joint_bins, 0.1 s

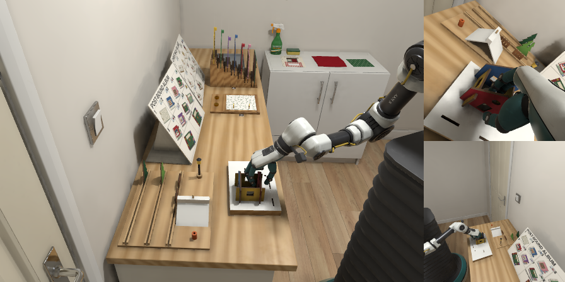R joints -17 24 118 2 -66 35, 369 -355 81, 3 0 -100, 93 -36 3, 29, tips 15 25 125, 24 69 125, 6 69 125, -10 41 61, -21 39 56. Torso joints 457. Base. Camera 826 325 810, -31 -76 -57, -93 38 0

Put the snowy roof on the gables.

128 131 133 130 123 130 74 128 128 128 128 128 128 128 128 128 128 128 128 128 128 128 128 128 128 128
